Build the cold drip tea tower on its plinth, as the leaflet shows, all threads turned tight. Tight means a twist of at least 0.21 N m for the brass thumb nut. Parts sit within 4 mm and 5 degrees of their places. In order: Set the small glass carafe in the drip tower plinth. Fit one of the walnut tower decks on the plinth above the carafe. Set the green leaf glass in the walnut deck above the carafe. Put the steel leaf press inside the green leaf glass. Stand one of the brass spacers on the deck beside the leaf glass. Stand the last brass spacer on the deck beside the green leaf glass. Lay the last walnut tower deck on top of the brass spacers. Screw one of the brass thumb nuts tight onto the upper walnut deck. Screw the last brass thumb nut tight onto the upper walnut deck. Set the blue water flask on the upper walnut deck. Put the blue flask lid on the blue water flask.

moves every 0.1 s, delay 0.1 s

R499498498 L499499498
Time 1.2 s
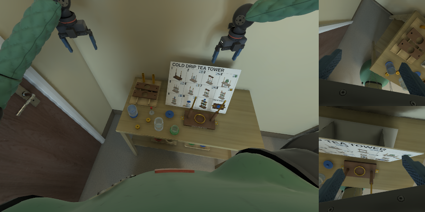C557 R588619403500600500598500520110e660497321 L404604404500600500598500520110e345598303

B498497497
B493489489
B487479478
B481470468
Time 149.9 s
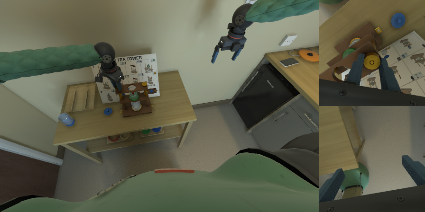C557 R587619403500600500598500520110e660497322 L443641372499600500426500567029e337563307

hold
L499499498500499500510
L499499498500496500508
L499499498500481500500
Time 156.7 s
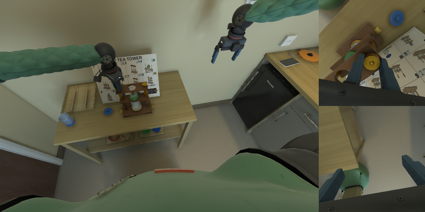C557 R587619403500600500598500520110e660497322 L443641372499600499426500567029e337564307

L499499499501496499508
L499499499500481500500
L500499499500464500500e503505503
L500499499500454500500
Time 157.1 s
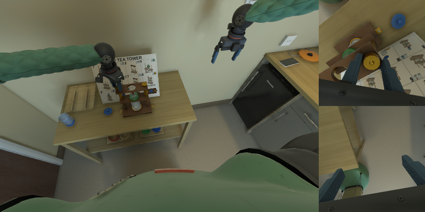C557 R587619403500600500598500520110e660497322 L443641372500600500410500543037e336565307

L499498499500450500500
L499499498500448500500
L499499498500447500500e503510501
L499499498500448500500
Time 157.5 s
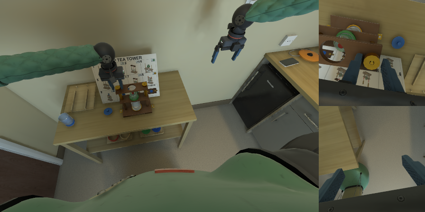C557 R587619403500600500598500520110e660497322 L443641372500600499405500467037e336569306

L499499499500447500500
L500499499500449500500e504510502
L500499499500448500500
L500498499501448500500
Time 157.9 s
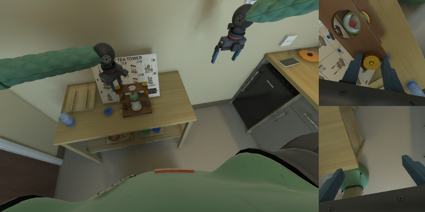C557 R587619403500600500598500520110e660497322 L443641372500600499457500410037e336573305

L499499499500447500500e503509501
L499499498500447500500
L499498499500447500500
L499499499500448500500
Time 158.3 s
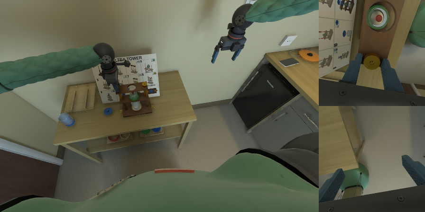C557 R587619403500600500598500520110e660497322 L443641372500600500535500406037e336577303

L499500499500447500500e504512501
L500499499500447500500
L500499498500449500500
L499499498500448500500e504512500
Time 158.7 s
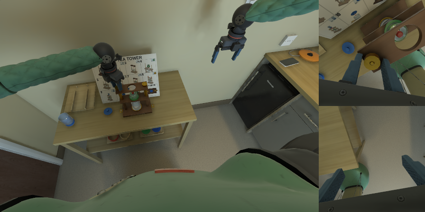C557 R587619403500600500598500520110e660497322 L443641372500600500592500460037e337582302

L499499499500447500500
L499498499500447500500
L499499499500448500500e505511501
L499499499500448500500
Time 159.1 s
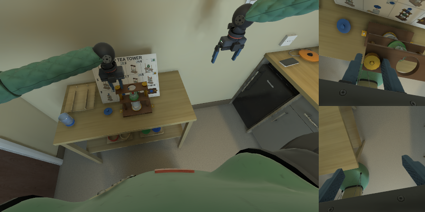C557 R587619403500600500598500520110e660497322 L443641372500600500592500539037e338586301

L499499499501449500500
L499499498501448500500
L499499498500449500500e506513500
L500499499500454500500
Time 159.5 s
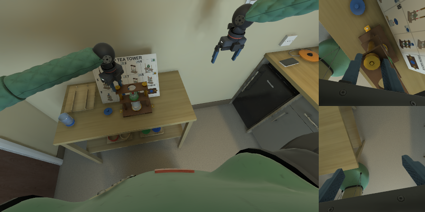C557 R587619403500600500598500520110e660497322 L443642372500600500538500593037e339592300

L499498499500460500500
L499500498500475500500
L499499499500487500463
L500499499500495500500
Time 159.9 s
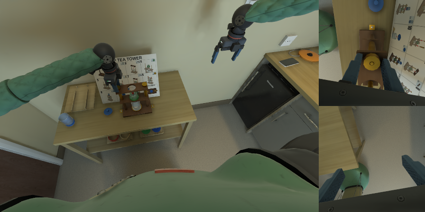C557 R587619403500600500598500520110e660497322 L443642372499600500497500600037e340596299

L500499499501501500500
L499499499501515500500e501495505
L499499499500531500500
L499499499500543500500
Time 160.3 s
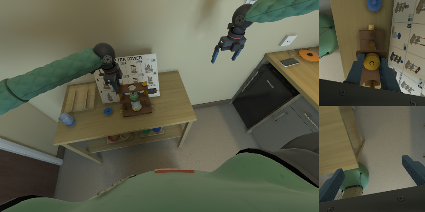C557 R587619403500600500598500520110e660497322 L443641372499600500519500598029e339593300

L499499499500550500500e499487506
L499499499500553500500
L499499499500553500500
L499499499500553500500e500488506
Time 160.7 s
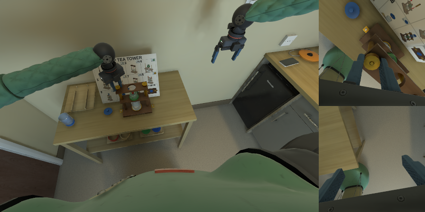C557 R587619403500600500598500520110e660497322 L443641372500600500583500556029e338588301

L499499499500554500500
L499499499500554500500
L499499499500554500500e501489506
L499499499500553500500
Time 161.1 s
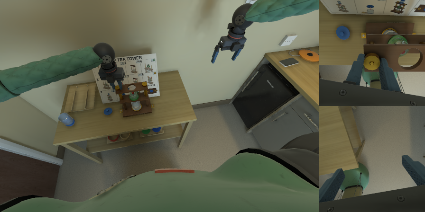C557 R587619403500600500598500520110e660497322 L443641372500600500597500477029e337582302

L499499499500553500500
L499499499500553500500
L499499499500554500500e501488506
L499499499500554500500
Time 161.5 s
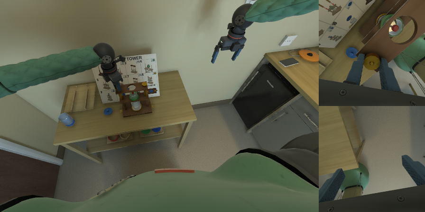C557 R587619403500600500598500520110e660497322 L443642372500600500550500413029e336578303

L499499499500554500500
L499499499500553500500
L499499499500553500500e502491506
L499499499500554500500
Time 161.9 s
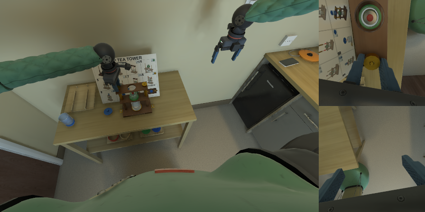C557 R587619403500600500598500520110e660497322 L443642372500600500471500404029e336573305

L499499499500554500500
L499499499500553500500e503492506
L499499499500553500500
L499499499500554500500
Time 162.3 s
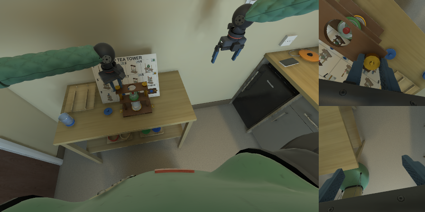C557 R587619403500600500598500520110e660497322 L443642372500600499411500455029e336569306

L499499499500554500500e503491506
L499499499500554500500
L499499499500552500500
L499499499500547500500
